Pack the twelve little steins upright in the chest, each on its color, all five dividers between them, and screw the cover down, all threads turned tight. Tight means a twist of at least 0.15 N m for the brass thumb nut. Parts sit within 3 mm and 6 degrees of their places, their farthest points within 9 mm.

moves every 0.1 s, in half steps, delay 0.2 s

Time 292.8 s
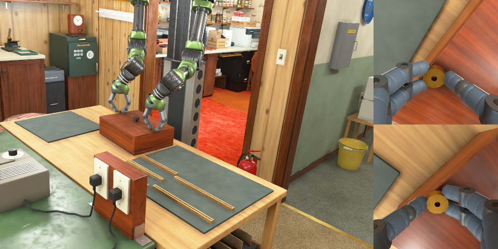C519 R426642681501600499599499486017t500482645i512516646m488517646e435575764 L474642627500600499412501548016t500517645i512484647m488484647e511574702

R498496502502528500500t500498500i500502500m500502500 L500496502502528500500t500502500i500498500m500498500
R498496502502470500500t500498500i500503500m500504500 L498496502502470498500t500503500i500496500m500496500
R500498502500416500500m500503500 L500496504500416498500
R500498504500384500500i500502500 L500496504500382498500t500502500
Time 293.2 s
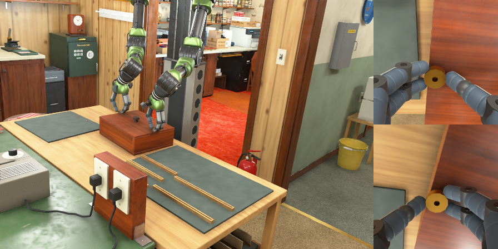C519 R426642680500600500592499460022t500480645i512519647m488519646e435572759 L474642627500600500428500569021t500520646i512482646m488482647e509571697

R500498506498366502500i500501500 L502496506500366500500t500501500m500498500
R500496504498362502500i500501500 L500496504500362502500i500499500
R500498504498360502500t500499500 L500498502498360500500
R498498500498364500500i500496500m500497500 L498500500498364500500t500496500i500504500m500505500
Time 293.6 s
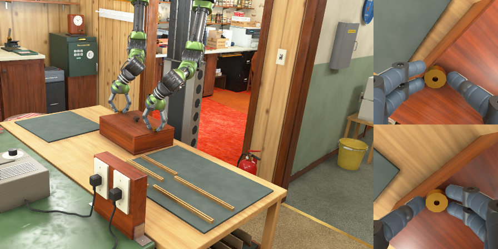C519 R426642680501600500594499535024t500479645i512520647m488520646e434578772 L474641627501600501400501500025t500522646i512480646m488479647e513578710

R498498500498382500500i500495500m500496500 L498500500498382500500t500495500i500505500
R498498500496414500500i500495500m500496500 L498498500496414502500t500499500m500505500
R498498502498474500500i500495500m500496500 L498498502498472502500t500501500i500505500m500506500
R500500502498532500500i500499500m500501500 L500498504498532500500t500499500i500501500m500502500
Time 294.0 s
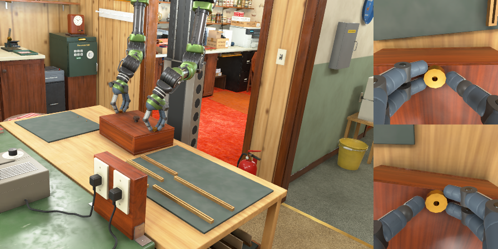C519 R426641680500600500546500589022t500478645i512517647m488518646e431582782 L474641626500600501426501432019t500519646i512483647m488482647e514581720

R500500502500584500500t500503499i500497499m500498499 L500498504500586500500t500494498i500503499m500504498
R500500502500616500500t500507498i500496498m500496498 L498500502500618500500t500490497i500505498m500506497
R498498502500634500500t500510497i500493497m500493498 L498500502500634500500t500488496i500507497m500507497
R498498502500640502500m500493498 L500498504500640502500
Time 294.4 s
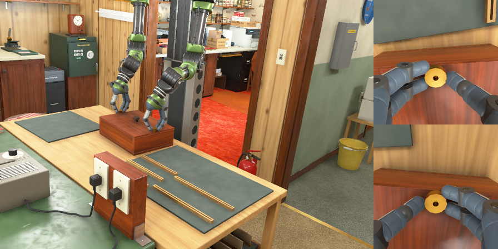C519 R426642680501600500575499566018t500480645i512514646m488517646e433581778 L474642627501600500406501465017t500519645i512484647m488484647e514580716

R498498502500642502500i500494498 L500496504500640502500
R498496502502638502500t500505499i500495499m500495499 L500496504502638502500t500493498i500505498m500506498
R498496504502618502500t500501500i500498500m500498500 L500496504502618500500t500498499i500502499m500502499
R498496504502588500500t500499500i500501500m500501500 L500496504502588500500t500501500i500499500m500499500
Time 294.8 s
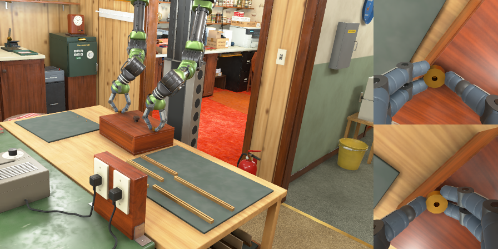C519 R426642680501600499599499486016t500482644i512514646m488516646e435575764 L474642627500600499412500548016t500518645i512484646m488484647e511574702

R498498504502528500500t500498500i500502500m500502500 L500496502502528500500t500502500i500498500m500498500
R498498502502470500500 L498496502500468500500t500503500i500497500m500497500
R498498502500416500500 L500498504500414498500i500497500
R500498504500384500500t500501500m500501500 L500498504500382498500m500498500
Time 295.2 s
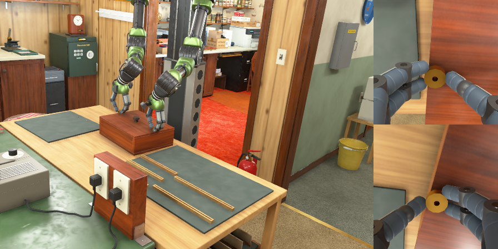C519 R426642680500600500592500460020t500480645i512517647m488518646e435572759 L474642627500600500428500570021t500520645i512482646m488482647e509571697

R500498504500366500500i500499499 L500498504500366500500i500498500m500498500
R500498504500360500500 L500498502500362500500
R498498502498360500500 L500498502498360500500
R498498502498364502500t500498500i500497500m500497500 L498498500498364500500t500496500i500504500m500505500
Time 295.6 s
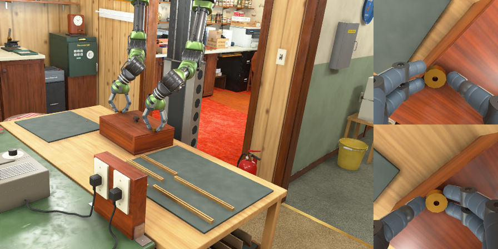C519 R426642680501600501594499535020t500480645i512517646m488518646e434578772 L474642627501600501400501500025t500522645i512480646m488479647e513578710

R500498500496384502500t500498501i500497501m500496501 L498498502496382502500t500495500
R500498500496414502500i500501501 L498498500496414502500t500495500i500504500m500505500
R498498500498472500500i500502500m500495500 L500498502498472502500t500501500i500505500m500506500
R498500502500530500500t500503499i500497499m500498499 L500498502500532500500t500499499i500501500m500502499
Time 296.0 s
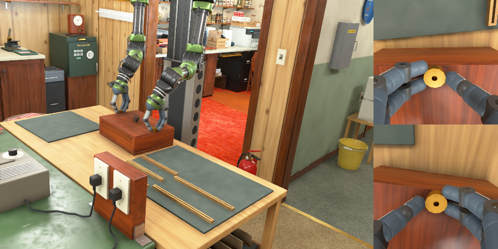C519 R426642680500600500546500589021t500478646i512516647m488516647e432582782 L474641627500600500426500433019t500519646i512483646m488482647e514581720

R498500502500584500500t500507498i500493498m500495498 L500500502500584498500t500495498i500503499m500504498
R498500502500618500500t500510496i500491497m500493496 L498500502500618500500t500489497i500504498m500505498
R498498502500636500500t500508497m500493497 L498498502500636502500t500488496i500506498m500506498
R498498502500640502500t500507498i500494498 L500498504500642502500m500507498
